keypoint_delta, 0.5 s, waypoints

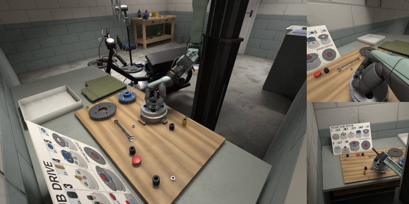R -10 428 583, -15 77 -62, -97 1 25, 8, tips 20 36 148, 21 71 150, 8 54 76, -14 52 67. Base. Camera 534, -1 56 83, 100 2 0

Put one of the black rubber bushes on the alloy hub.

R500502500505500499495500501t500495500i500505500m500500500r500500500 B500500500
